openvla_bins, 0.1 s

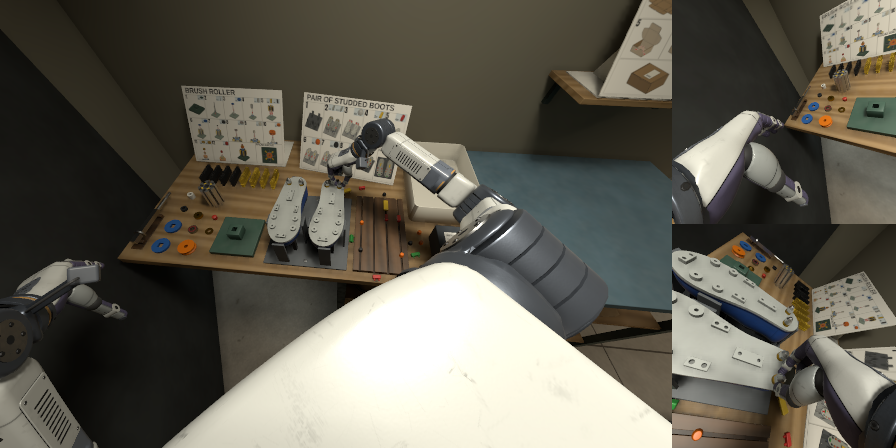R 12 -140 767, 1 59 81, -95 -24 19, 3, tips 14 33 124, 16 59 125, 7 44 64, -10 41 57, -21 40 52. L -437 126 426, -4 41 91, 69 67 -27, 96, tips 15 12 123, 21 -106 124, 4 -106 125, -13 -107 122, -28 -104 102. Base. Head -40 54. Camera 672, 0 -58 -81

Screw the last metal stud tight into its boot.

128 128 128 128 152 161 0 128 128 128 128 128 128 128 128 128 128 129 127 128 129 127 128 128 128 128 128 128 255 128 128 128 128 128 128 128 128 128 128 128 128 128 128 128 128 128 128 128 128
